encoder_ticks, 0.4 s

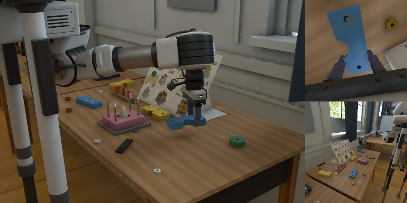R joints 58 100 -104 114 -87 73 73, 689 -24 68, 1 0 -100, 31 95 0, 54. Torso joints 657. Base. Camera -112 -931 564, 53 78 -33, 82 -57 -2
2709,3188,866,3349,1059,2880,2879,54,657,0,0,2048

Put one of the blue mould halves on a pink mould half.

2690,3250,955,3465,1131,2919,2944,44,657,0,0,2048
